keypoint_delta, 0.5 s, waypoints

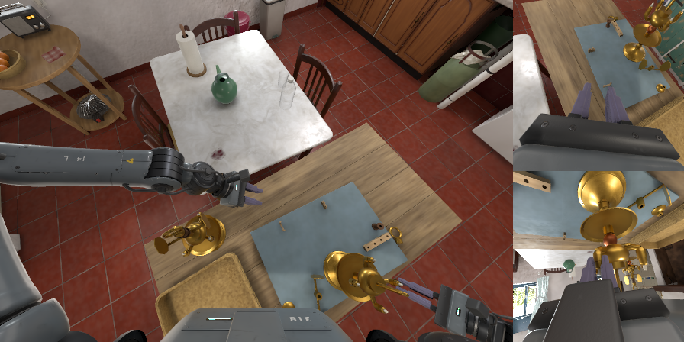R 439 603 -136, -61 70 38, -52 0 -85, 14. L 2 550 124, 70 71 -6, -9 1 -100, 29. Base. Head 0 69. Camera 853, 0 93 36, 100 0 0

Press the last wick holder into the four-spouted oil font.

R499499501509503510495503486 L499500500500499500500499500 B500500500 E501500
